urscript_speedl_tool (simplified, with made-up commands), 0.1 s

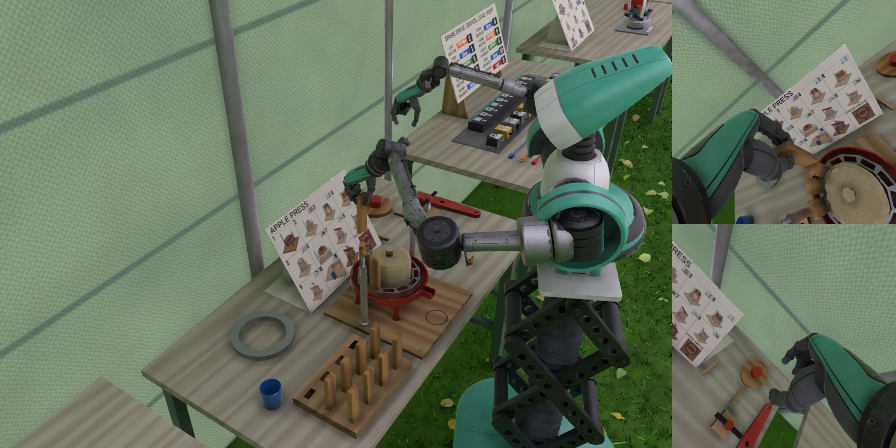R 196 917 1913, 0 100 0, -93 0 36, 27, tips 16 18 124, 15 77 125, 6 43 74, -10 40 66, -21 39 59. L 33 958 1499, 0 100 0, 82 0 -57, 9, tips 15 -33 124, 24 -57 126, 7 -58 125, -10 -42 56, -22 -42 51. Base. Camera 1309, -2 57 82, 100 4 0

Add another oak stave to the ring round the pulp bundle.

right: speedl(in_tool([0.000, 0.000, 0.000, 0.00, 0.00, 0.00]), a=5)
right: rq_move(183)
right: set_thumb([0.000, 0.000, 0.000])
right: set_index([0.000, 0.000, 0.000])
right: set_middle([0.000, 0.000, 0.000])
right: set_ring([0.000, 0.000, 0.000])
right: set_little([0.000, 0.000, 0.000])
left: speedl(in_tool([0.049, -0.008, 0.187, 0.00, 0.00, 0.00]), a=5)
left: rq_move(255)
left: set_thumb([0.000, 0.000, 0.000])
left: set_index([0.000, 0.000, 0.000])
left: set_middle([0.000, 0.000, 0.000])
left: set_ring([0.000, 0.000, 0.000])
left: set_little([0.000, 0.000, 0.000])
set_base([0.000, 0.000, 0.00])
